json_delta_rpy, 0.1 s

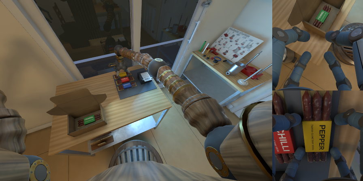R 870 41 30, 3 1 -100, 85 -53 2, 96, tips 0 -58 179, 58 0 179, 0 58 179, -57 0 179. L 247 526 311, 50 -50 -71, -15 -85 50, 50, tips 0 35 179, 35 0 179, 0 -35 179, -34 0 178. Base. Camera 110 -6 756, 58 -8 -81, -13 -99 0

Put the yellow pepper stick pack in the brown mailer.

{}
